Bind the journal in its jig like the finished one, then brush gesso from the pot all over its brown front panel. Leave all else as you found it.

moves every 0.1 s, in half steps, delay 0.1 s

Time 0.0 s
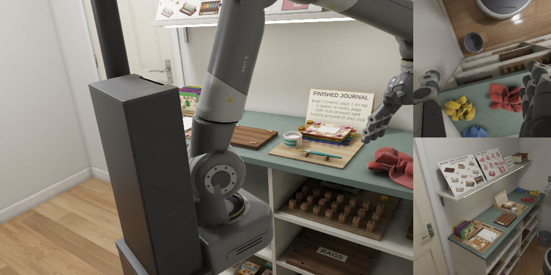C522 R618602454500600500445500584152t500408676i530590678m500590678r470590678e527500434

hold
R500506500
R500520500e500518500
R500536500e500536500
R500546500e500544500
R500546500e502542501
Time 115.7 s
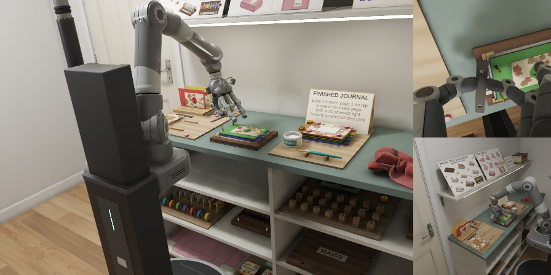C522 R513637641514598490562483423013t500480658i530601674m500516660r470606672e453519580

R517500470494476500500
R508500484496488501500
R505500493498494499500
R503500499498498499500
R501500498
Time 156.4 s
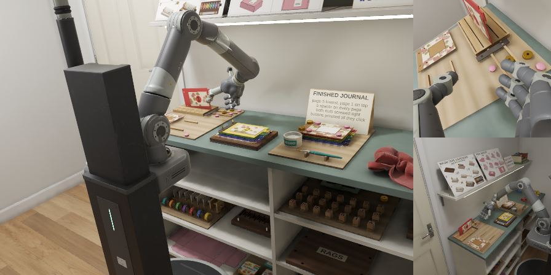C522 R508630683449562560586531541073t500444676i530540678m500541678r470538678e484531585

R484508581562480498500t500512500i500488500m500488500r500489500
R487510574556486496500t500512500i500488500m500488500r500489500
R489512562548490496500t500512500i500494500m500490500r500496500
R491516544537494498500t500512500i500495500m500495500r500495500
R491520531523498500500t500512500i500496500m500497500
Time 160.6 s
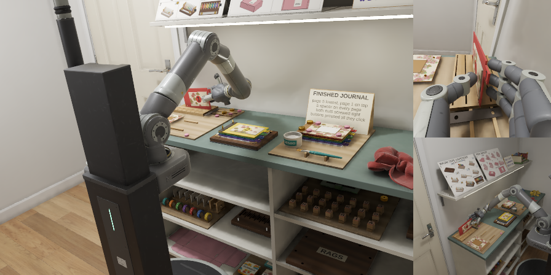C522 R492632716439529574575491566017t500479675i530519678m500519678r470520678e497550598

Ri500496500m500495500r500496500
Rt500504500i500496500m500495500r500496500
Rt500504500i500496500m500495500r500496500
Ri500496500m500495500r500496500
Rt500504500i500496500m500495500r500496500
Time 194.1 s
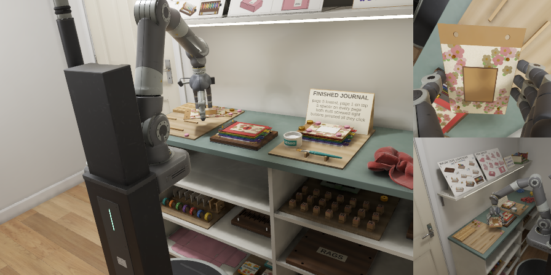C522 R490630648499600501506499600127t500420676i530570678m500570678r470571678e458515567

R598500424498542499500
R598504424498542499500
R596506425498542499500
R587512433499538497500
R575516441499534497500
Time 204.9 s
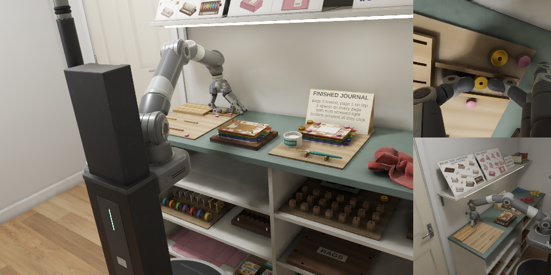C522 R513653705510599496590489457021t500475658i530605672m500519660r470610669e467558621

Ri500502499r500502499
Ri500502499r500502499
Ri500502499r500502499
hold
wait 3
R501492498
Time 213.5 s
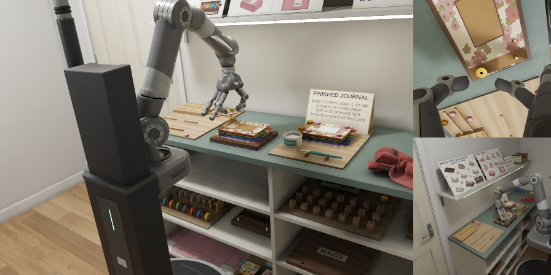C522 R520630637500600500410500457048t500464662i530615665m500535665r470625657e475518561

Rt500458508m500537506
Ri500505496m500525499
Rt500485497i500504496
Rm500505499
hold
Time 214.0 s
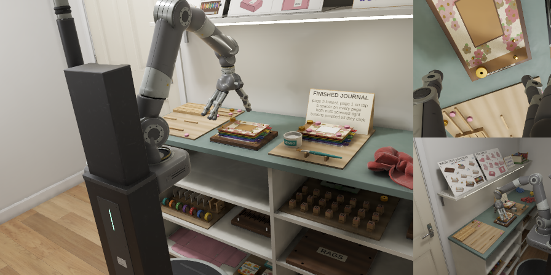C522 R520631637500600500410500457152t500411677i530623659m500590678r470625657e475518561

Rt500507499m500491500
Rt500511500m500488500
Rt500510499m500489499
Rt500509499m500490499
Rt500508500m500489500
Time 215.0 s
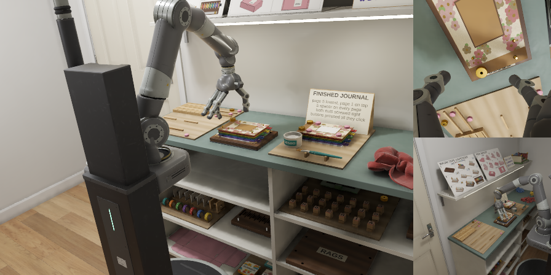C522 R520630637500600500410500457109t500429676i530625657m500561678r470625657e475518561

Rt500509500m500488500
Rt500510500m500488500
Rt500510500m500488500
Rt500510500m500488500
Rt500510500m500488500
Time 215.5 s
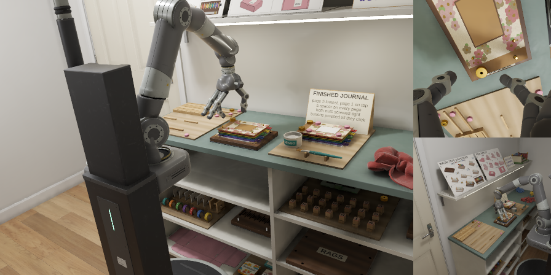C522 R520630637500600500410500457079t500441676i530625657m500543678r470625657e475518561

Rt500510500m500488500
Rt500512500m500495500
Rt500512500m500496500
Rt500512500
Rt500512500
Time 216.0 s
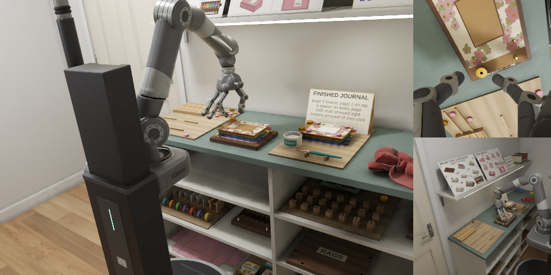C522 R520630637500600500410500457050t500456676i530625657m500529678r470625657e475518561

Rt500504500
Rt500502499i500498502m500494498r500498502
Rt500503500i500500501m500499500r500500499
Rt500505500
Rr500501499
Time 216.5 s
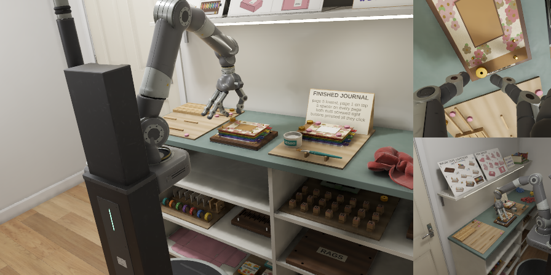C522 R520630637500600500410500457037t500465676i530624657m500525677r470624658e475518561

Rt500501500m500499500r500503497
Rt500503499i500499501m500495498r500502498
Rt500502500i500502498m500501500r500505496
Ri500502498r500503497
Rr500505496
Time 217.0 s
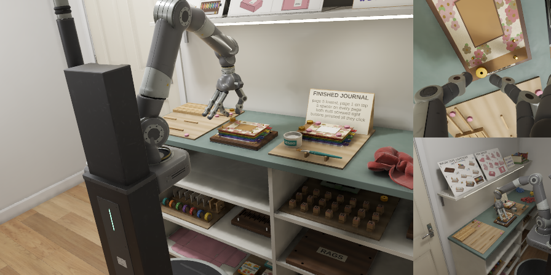C522 R520630637500600500410500457032t500470675i530623658m500525677r470621660e475518561

Rr500504496
Rr500503497
hold
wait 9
R500504500
R500508500
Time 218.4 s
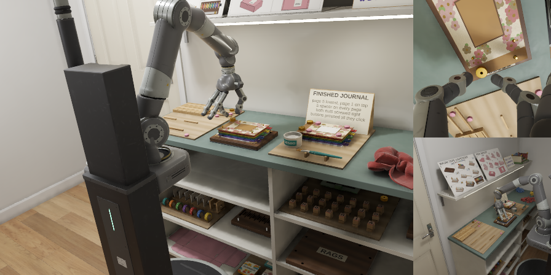C522 R520630637500600500410500457033t500470676i530623659m500527678r470624657e475518561

R500512500
R501518498
R501522498
R500522500
R498518499
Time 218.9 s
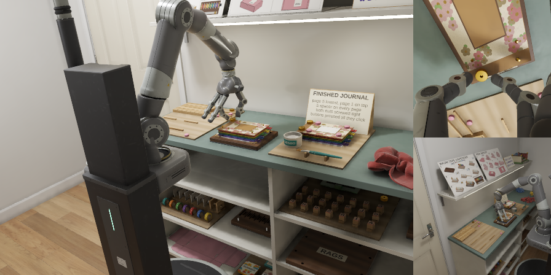C522 R520635637500600500410500457033t500470676i530623659m500527678r470624657e477518561

R500508500
hold
hold
hold
Rt500505500i500502498m500496500
hold
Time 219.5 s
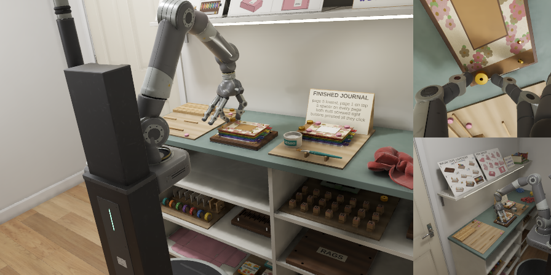C522 R520637637500600500410500457033t500471676i530623659m500527678r470624657e478519562

Rm500496500
Rt500505500m500496500
Rt500499500m500496500
Rt500499500m500496500
Rt500502500m500499500
Rt500506498i500501499m500496498r500497502
Rt500509498i500497503m500491497r500493506
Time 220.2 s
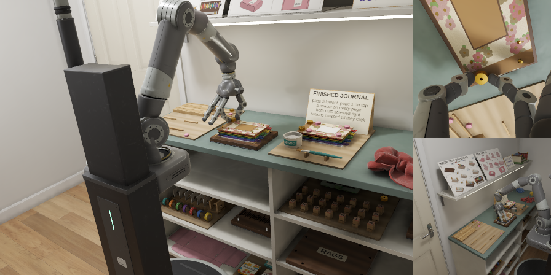C522 R520637637500600500410500457023t500474676i530622660m500521678r470624657e478519562

Ri500493506m500491497r500492506
Ri500491507r500492506
Rt500507498i500492506m500491497r500492506
Ri500494505r500492505
Ri500495503r500492505
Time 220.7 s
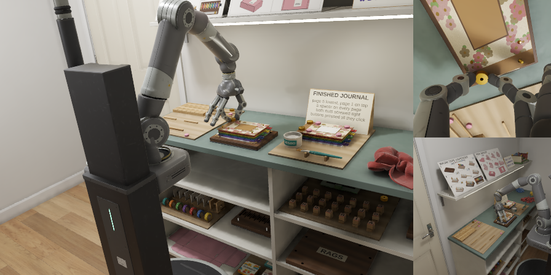C522 R520637637500600500410500457021t500476676i530613667m500520678r470614665e478519562

Rr500492505
Ri500502499r500505497
Ri500502499r500505497
Ri500502499
Ri500502499r500505497
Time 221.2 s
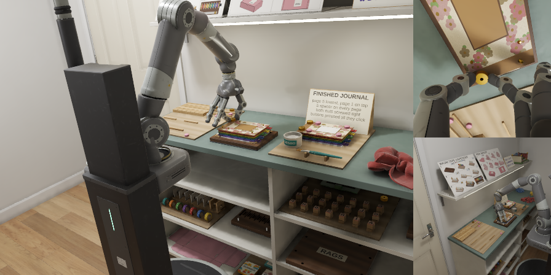C522 R520637637500600500410500457021t500476676i530606672m500520678r470611668e478519562

Rr500505497
Rr500505497
Ri500502499r500505496
hold
hold
hold
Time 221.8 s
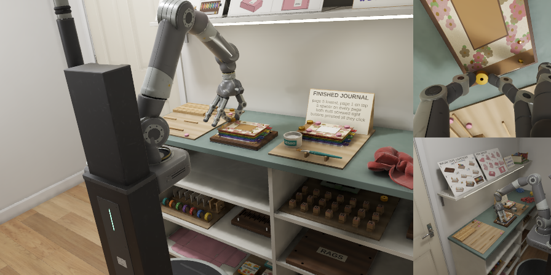C522 R520637637500600500410500457021t500476676i530608671m500520678r470619662e478519562

R498500499502542501500
R498500499502584501500
R499500502500596500500
R499500502500596500500
R499500502500598500500
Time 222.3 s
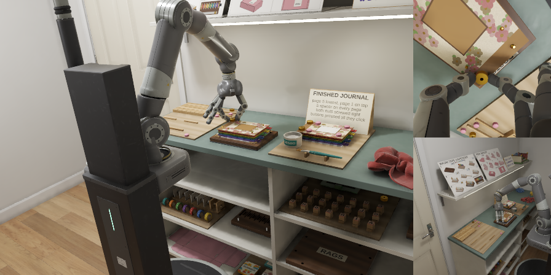C522 R520637637500600500400500506021t500476676i530608670m500520678r470620661e476519563

R499500502500598500500
R501500503500598500500
R501500503500598500500
R502500501500598500500
R500500500500596500500
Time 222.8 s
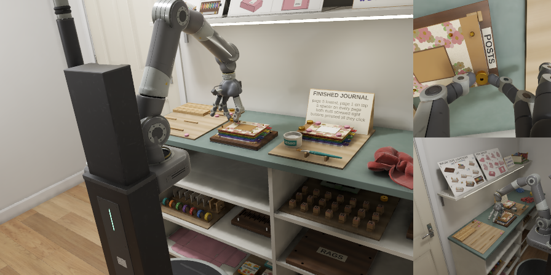C522 R520637638500600500447500585021t500476676i530608670m500520678r470620661e473518566

R500500500500596500500
R502500501500598500500
R502500501500598500500
R500498500500598500500
R500498500500596500500
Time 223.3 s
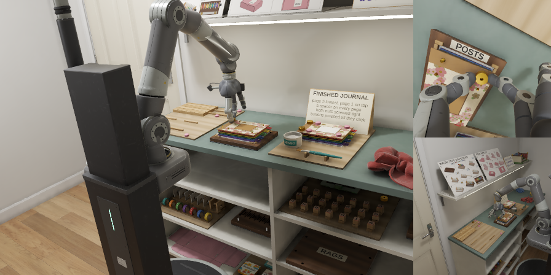C522 R520637638500600500538500592021t500476676i530608670m500520678r470620661e470518568

R502500501500596500500
R503500499501598498500
R501500498501598498500
R501500498500598500500
R503500499500598500500
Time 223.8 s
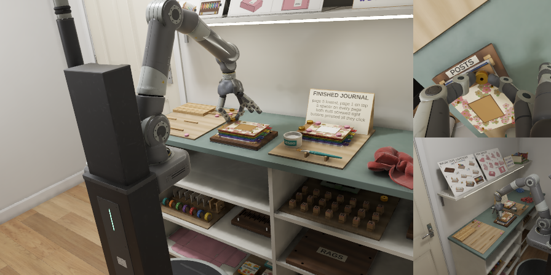C522 R520637637500600500597500523021t500476676i530608670m500520678r470620661e467518570

R501500498500596500500
R501498498500596500500
R500500500500598500500
R500500500500598500500
R499498497500598500500
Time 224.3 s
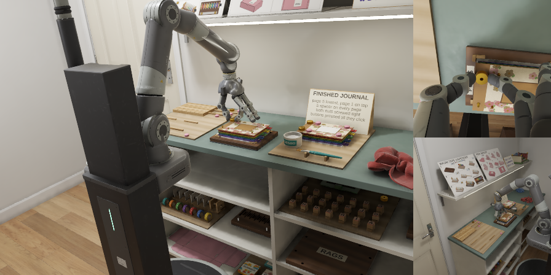C522 R520637637500600500575500434021t500476676i530608670m500520678r470620661e465518573

R499500497500598500500
R500500500500598500500
R500498500500596500500
R498498499500596500500
R498500499500598500500e492500504
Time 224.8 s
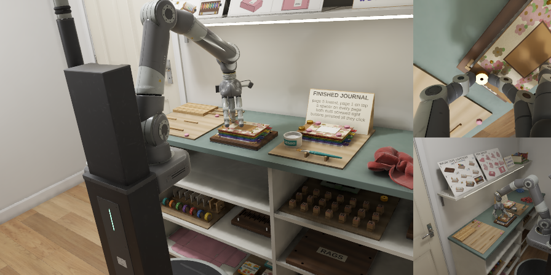C522 R520637637500600500490500400021t500476676i530608670m500520678r470620661e462518575

R500500500498588499500
R500498500498560499500
R499500502500536500500
R500500500500526500500
R500498500500524500500
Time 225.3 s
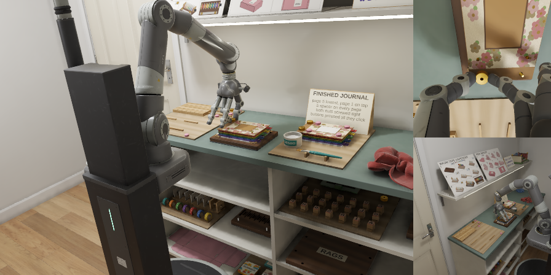C522 R520637637500600500429500429021t500477676i530608670m500520678r470620661e460518576

R500498500500524500500
R498500499500524500500e491500507
R498500499500524500500e473504522
R498500499500524500500e460510537
R500500500500518500500e467510529
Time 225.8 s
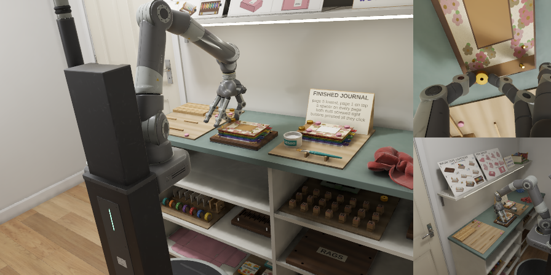C522 R520637637500600500415500448021t500476676i530608670m500520678r470620661e457519579

R500500500
hold
hold
R500498500t500505499i500501499m500494498r500503497
Rt500501500m500498500r500501499
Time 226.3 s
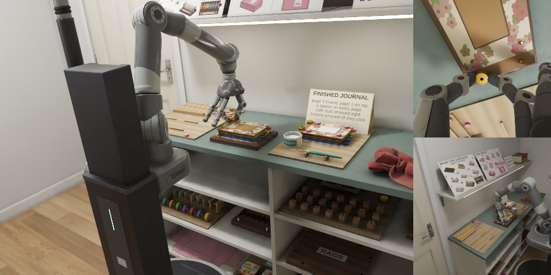C522 R520637637500600500411500455021t500476676i530608670m500520678r470620661e453520583

Rt500499500i500501500m500501500r500500501e491502507
Rt500498500m500502500
Rt500496500i500499501m500503500
Rt500495500i500499500m500504500
Ri500506495m500504500r500502498
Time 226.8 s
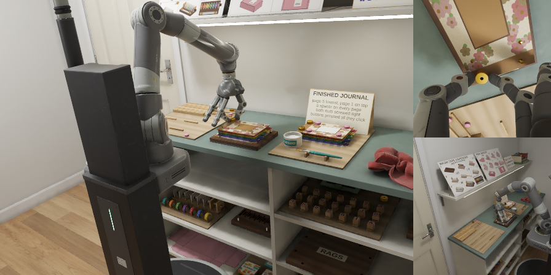C522 R520637637500600500411500455027t500473676i530608670m500523678r470620661e451520584

Ri500509494r500503497
Ri500513490m500502500r500503497
Ri500511492r500503498
hold
R500496500i500504497
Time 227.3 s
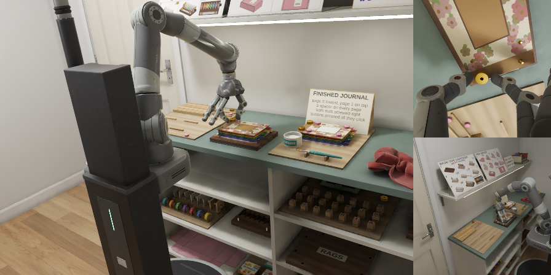C522 R520637637500600500411500455034t500470676i530622659m500527678r470624657e451520584

R500492500500490500500e494500500
R500490500500450500500
R500492500500410500500i500501499
R503496499500396500500
R502500501500398500500
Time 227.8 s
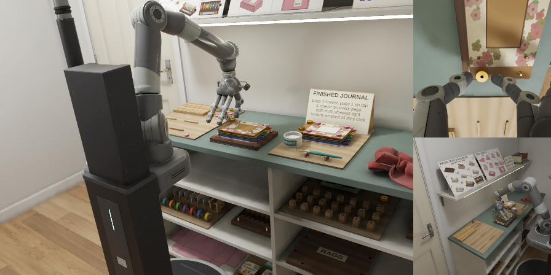C522 R520635637500600500441500419034t500470676i530624657m500527678r470625657e452520582

R500500500500398500500
R500498500500398500500
R501500498500398500500
R502500501500398500500
R502500501500398500500
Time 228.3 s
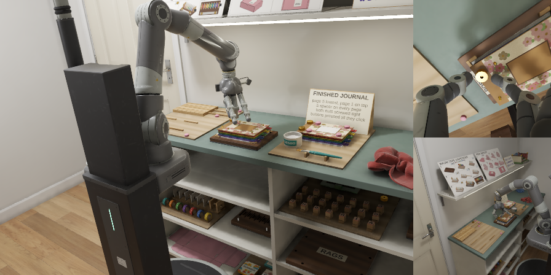C522 R520635637500600500536500407034t500470676i530625657m500527678r470625657e457518578

R500500500500398500500
R500500500500398500500
R500500500500398500500
R500500500499400502500
R500500500499402502500
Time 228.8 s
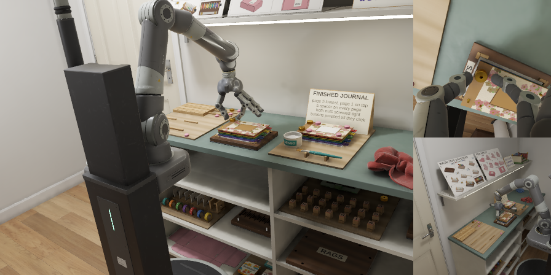C522 R520635637501600500598499479034t500470676i530625657m500527678r470625657e461518575

R502500501500402500500
R500498500500402500500
R498500499500404500500
R500500500500404500500
R500500500500402500500
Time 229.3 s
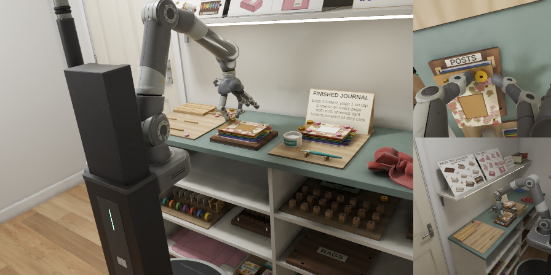C522 R520635637500600500574500568034t500470676i530625657m500527678r470625657e463518572

R499500502500402500500
R500500500500404500500
R500500500500404500500
R498500499500404500500
R498500499500402500500
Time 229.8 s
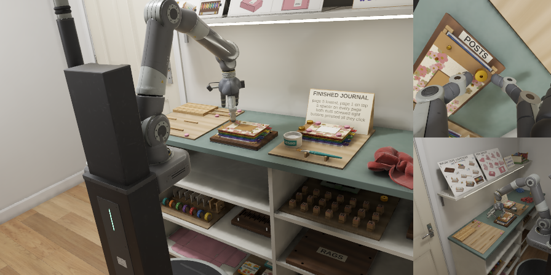C522 R520635638500600500488500599034t500470676i530625657m500527678r470625657e466517570

R500500500498402499500
R500498500498406499500
R500500500500410500500
R501500498500412500500
R501502498500410500500
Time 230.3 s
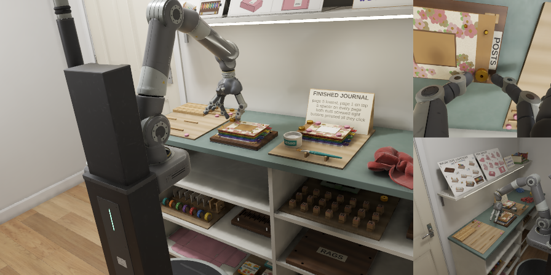C522 R520635637500600500414500551034t500470676i530625657m500527678r470625657e468517568

R500506500500406500500
R500508500500402500500
R500508500500400500500
R500506500500426500500
R501502498500468500500
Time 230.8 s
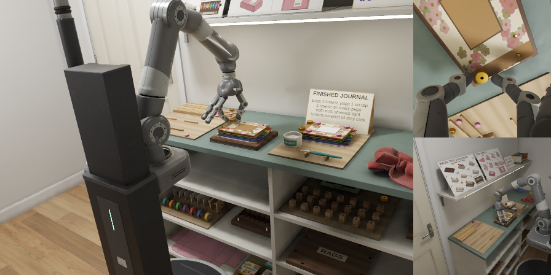C522 R520637637500600500407500463034t500470676i530625657m500527678r470625657e472518566

hold
hold
Rt500502500m500499500
Rt500506500m500495500
hold
Rt500506500m500495500
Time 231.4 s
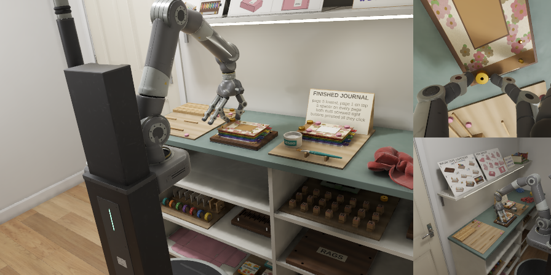C522 R520637637500600500410500456028t500473676i530625657m500525678r470625657e472518566

Rt500506500m500494500
Rt500501500m500494500
Rt500503499m500496499
Rt500506498i500496503m500492497r500497503
Rt500509497i500493506m500490496r500493506
Rt500508497i500492506m500490496r500493506
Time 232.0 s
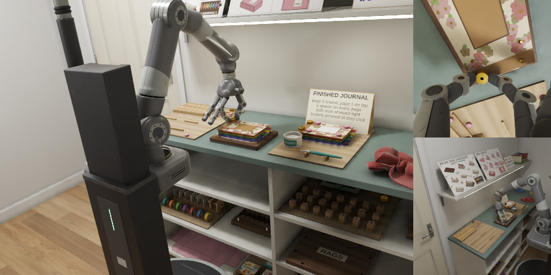C522 R520637637500600500410500456021t500477677i530622659m500521679r470623658e472518566

Rt500509497i500492506m500489496r500492506
Ri500492506r500492506
Ri500492505r500492506
Ri500499500r500497502
Ri500505497r500504497
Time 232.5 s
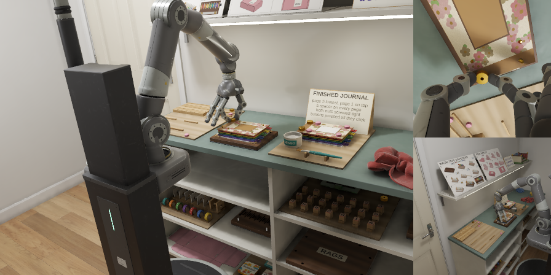C522 R520637637500600500410500456020t500477676i530610668m500521678r470611668e472518566

Ri500505497r500504497
Ri500505497r500505497
Ri500505496r500505496
Rr500502498
Rr500502499
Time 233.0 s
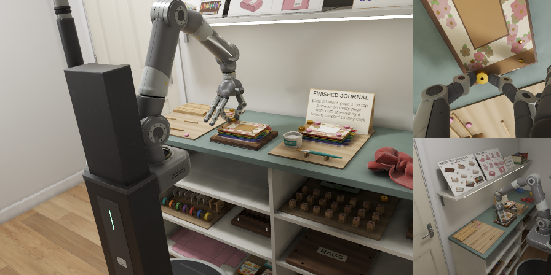C522 R520637637500600500410500456020t500477676i530618662m500521678r470616664e472518566

hold
hold
hold
R500500500500542500500
R500500500500584500500
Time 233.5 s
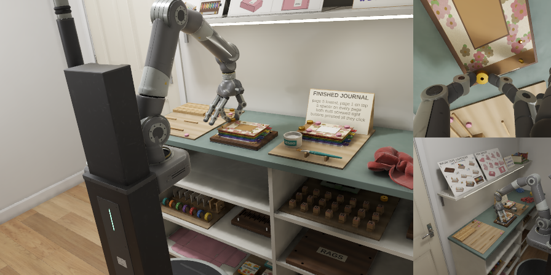C522 R520637637500600500408500461020t500477676i530620661m500521678r470618663e472518566

R500500500500598500500
R500500500500598500500
R500500500500598500500
R500500500500598500500
R500500500500598500500
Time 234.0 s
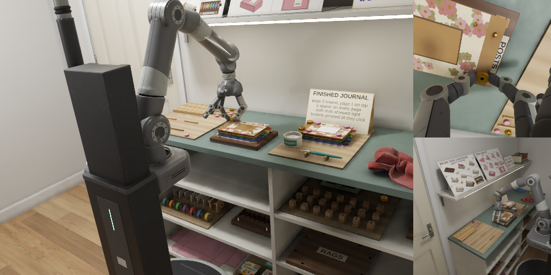C522 R520637637500600500414500551020t500477676i530620661m500521678r470618662e470518568

R500500500500598500500
R498500499500596500500
R498500499500596500500
R500500500500598500500
R500500500500598500500
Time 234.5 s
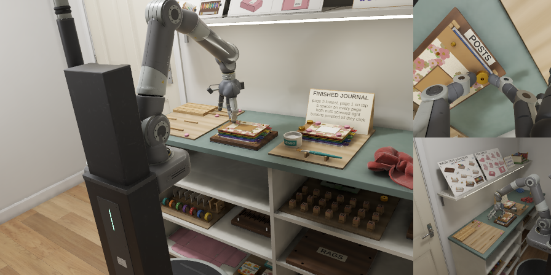C522 R520637637500600500491500600020t500477676i530620661m500521678r470618662e467518570

R498500499500598500500
R498500499500598500500
R500500500500596500500
R500498500500596500500
R500498500500598500500
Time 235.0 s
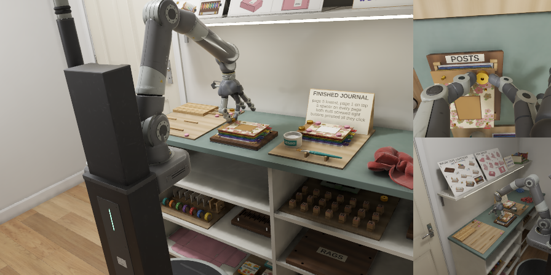C522 R520637637500600500576500565020t500478676i530620661m500521678r470618662e465518572

R500500500500598500500
R500500500500598500500
R500500500501598498500
R500500500501600498500
R500498500500602500500
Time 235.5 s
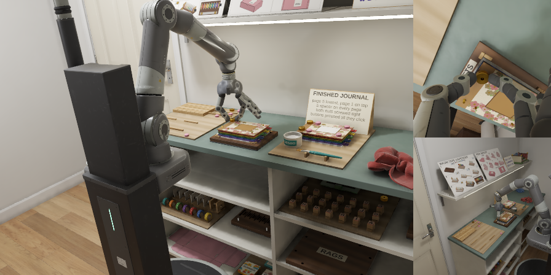C522 R520637637500600500597500476020t500478676i530620661m500521678r470618662e462518574

R500500500500602500500
R500500500500602500500
R500498500500602500500
R500500500500602500500
R500500500500602500500
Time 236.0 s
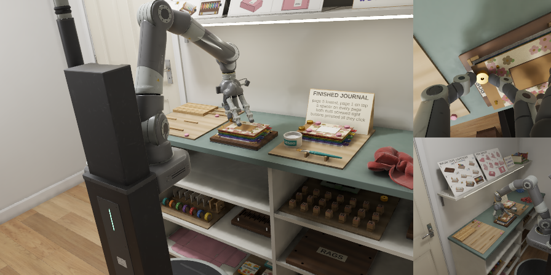C522 R520637637500600500532500405020t500478676i530620661m500521678r470618662e459519577

R500498500500602500500
R500500500500602500500
R500500500500602500500
R500500500500604500500
R500500500500604500500
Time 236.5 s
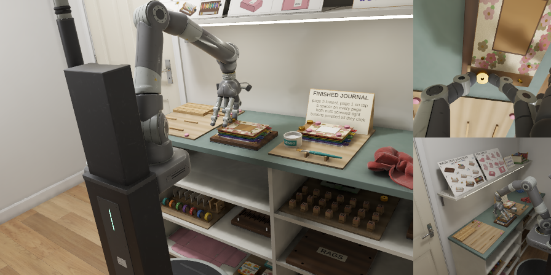C522 R520637637500600500438500421020t500478676i530620661m500521678r470618662e455520581

R500500500498574499500
R500500500498530499500
hold
hold
hold
Rt500505498i500503498m500492497r500503498
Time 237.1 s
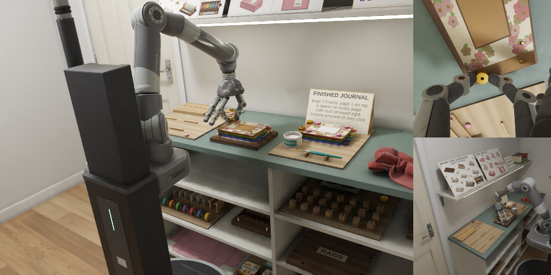C522 R520637637500600500411500455020t500478676i530620661m500521678r470618662e451521584

R500498500t500501500i500501499m500498500r500501499e494502506
Rt500499500i500499501m500501500r500499501e491502507
Rt500498500m500502500
Rt500496500i500499501m500503500r500499501
Rt500494500m500505500r500500499
